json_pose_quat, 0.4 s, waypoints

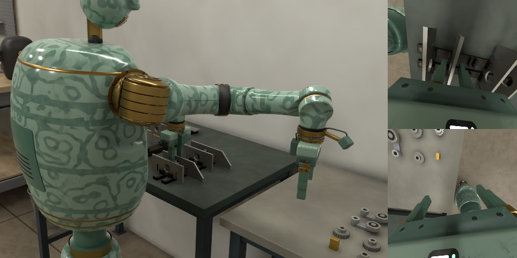R 392 -446 188, 0 0 -100, -86 -50 0, 110. L 392 122 51, 0 0 -100, 98 18 0, 28. Base. Camera -423 -1029 650, 58 75 -32, 80 -61 3
{"right": {"position": [0.392, -0.446, 0.188], "rotation": [0.001, -0.867, 0.498, -0.002], "gripper": 0.110}, "left": {"position": [0.392, 0.122, 0.051], "rotation": [0.002, 0.641, 0.768, 0.001], "gripper": 0.028}, "base": [0.000, 0.000, 0.000]}

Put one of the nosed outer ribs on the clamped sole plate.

{"right": {"position": [0.392, -0.446, 0.189], "rotation": [0.001, -0.870, 0.493, -0.002]}, "left": {"position": [0.393, 0.122, 0.051], "rotation": [0.002, 0.641, 0.768, 0.002], "gripper": 0.000}}
